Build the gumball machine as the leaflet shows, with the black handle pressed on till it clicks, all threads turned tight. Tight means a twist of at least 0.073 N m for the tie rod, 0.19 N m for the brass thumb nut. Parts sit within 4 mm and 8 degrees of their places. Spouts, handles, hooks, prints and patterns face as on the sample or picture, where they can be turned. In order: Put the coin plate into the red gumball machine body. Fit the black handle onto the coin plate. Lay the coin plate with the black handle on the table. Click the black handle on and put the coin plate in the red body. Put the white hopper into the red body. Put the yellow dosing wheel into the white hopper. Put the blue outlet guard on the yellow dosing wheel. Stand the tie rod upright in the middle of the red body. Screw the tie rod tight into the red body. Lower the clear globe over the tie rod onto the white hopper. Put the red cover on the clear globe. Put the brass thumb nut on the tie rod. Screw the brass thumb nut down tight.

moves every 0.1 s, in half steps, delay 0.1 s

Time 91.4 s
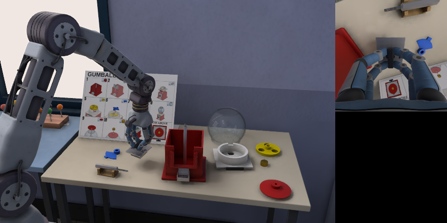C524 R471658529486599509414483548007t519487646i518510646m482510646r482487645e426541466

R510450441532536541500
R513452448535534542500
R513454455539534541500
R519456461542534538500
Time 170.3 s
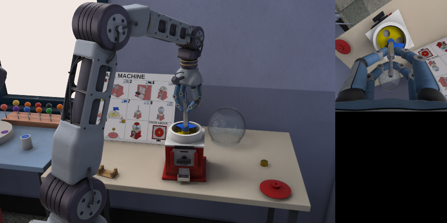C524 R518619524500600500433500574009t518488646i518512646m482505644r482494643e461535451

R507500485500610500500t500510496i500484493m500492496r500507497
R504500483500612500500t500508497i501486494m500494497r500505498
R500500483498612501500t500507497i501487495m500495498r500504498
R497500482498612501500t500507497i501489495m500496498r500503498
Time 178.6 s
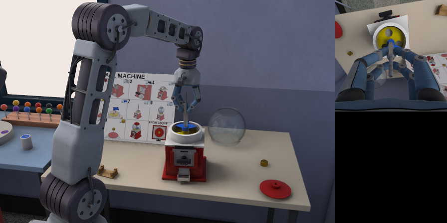C524 R517619524500600500412500548011t518486646i518513646m482506644r482493643e461535451

R512500487500616500500t500503499i500495498m500503501r500497501
R511500483500618500500t500502499i500496498m500504501r500496501
R506502483500618500500t500502499i500497499m500504501r500496501
R502500482499618498500t500501499i500497499m500504501
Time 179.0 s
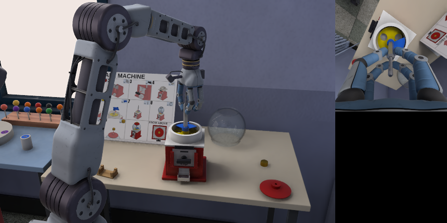C524 R519619522499600500465500594012t518486646i518514646m482508645r482491645e461535450

R499500481499618498500m500502501
R496500482499618498500t500504499i500493498m500497499r500503499
R492502484500616500500t500507497i500488495m500492496r500507497
R489500487500616500500t500509496i500486494m500489495r500510496
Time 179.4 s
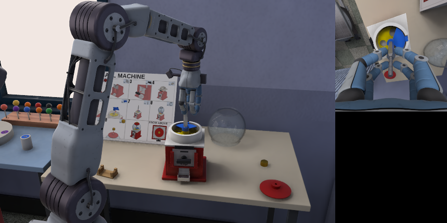C524 R518619518500600500554500584011t518486646i518513646m482510645r482490645e460534447

R485500489500618500500t500507497i500489496m500494498r500506498
R483500494499618498500i500490497m500497500r500503499
R482500496500618500500t500506498i500491497m500498500
R483500500500618500500t500505499i500492498m500499500r500501500
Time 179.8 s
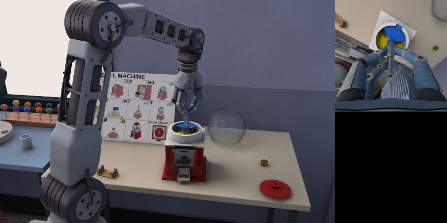C524 R516620516500600500596500527010t518487646i518512646m482506644r482493644e458533445

R482500504500618500500t500504499i500494498m500501500r500499500
R483500506499616498500t500503499i500496499m500503501r500498501
R485500510500616500500t500502499i500497499m500504501r500497501
R488500513500618500500i500498499r500496501
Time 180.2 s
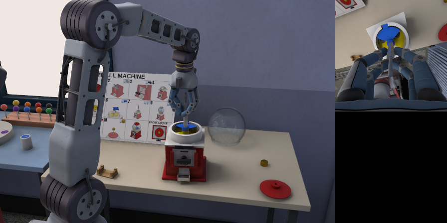C524 R512619517500600500580500440011t518486646i518513647m482508644r482492644e456533445

R491502516500614500500t500501500m500503501
R494500513500594500500i500498499r500497501
R498500511500570500500t501502500i500497499r500500501
R498500507500540500500m500499500r500501500
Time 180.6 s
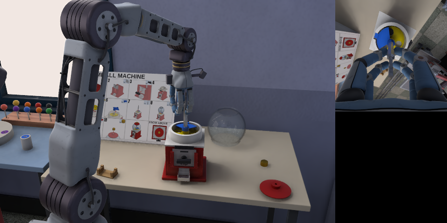C524 R510619519500600500520500402012t518486647i518513646m482511645r482488645e456533446

Rr500501500
Rm500500501
Rr500499500
Rt500502499i500496499m500499500r500501500
